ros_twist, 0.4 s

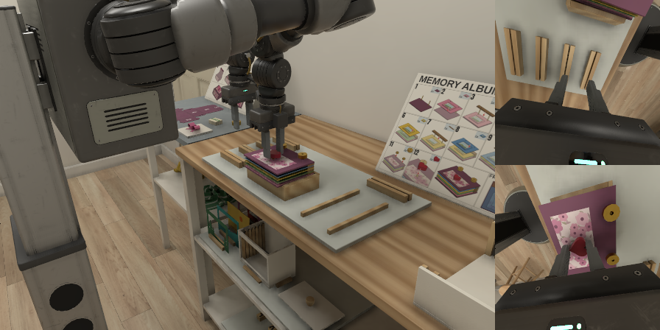R 444 -32 115, 0 1 -100, 100 -2 0, 31. L 479 172 133, 0 0 -100, -100 -1 0, 36. Base. Camera -115 -812 512, 47 78 -41, 84 -54 -5

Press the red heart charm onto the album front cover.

right_twist: {linear: {x: -0.001, y: 0.000, z: -0.020}, angular: {x: 0.00, y: 0.00, z: 0.00}}
right_gripper: {position: 0.000}
left_twist: {linear: {x: 0.000, y: 0.000, z: 0.000}, angular: {x: 0.00, y: 0.00, z: 0.00}}
left_gripper: {position: 0.036}
cmd_vel: {linear: {x: 0.000, y: 0.000}, angular: {z: 0.000}}
